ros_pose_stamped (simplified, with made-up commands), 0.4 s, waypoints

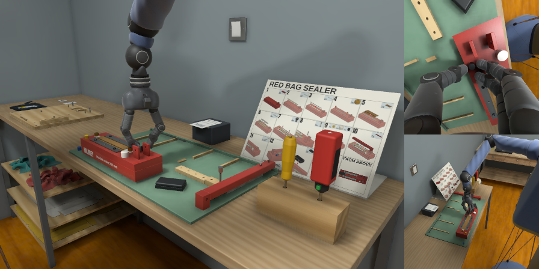R 617 -70 94, -2 -1 -100, -97 22 1, 16, tips 0 -20 176, 15 20 178, -15 18 177. Camera 261 -917 406, 54 79 -30, 82 -57 0
pose: {position: {x: 0.6166, y: -0.0701, z: 0.0937}, orientation: {x: 0.623, y: -0.783, z: -0.003, w: 0.007}}
gripper: {position: 0.0160}
thumb: {thumb_x: 0.0000, thumb_y: -0.0200, thumb_z: 0.1762}
index: {index_x: 0.0152, index_y: 0.0195, index_z: 0.1783}
middle: {middle_x: -0.0152, middle_y: 0.0176, middle_z: 0.1771}

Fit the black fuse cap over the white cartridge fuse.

pose: {position: {x: 0.6158, y: -0.0706, z: 0.1082}, orientation: {x: 0.623, y: -0.783, z: -0.003, w: 0.007}}
gripper: {position: 0.0175}
thumb: {thumb_x: 0.0000, thumb_y: -0.0201, thumb_z: 0.1762}
index: {index_x: 0.0152, index_y: 0.0198, index_z: 0.1783}
middle: {middle_x: -0.0152, middle_y: 0.0186, middle_z: 0.1779}
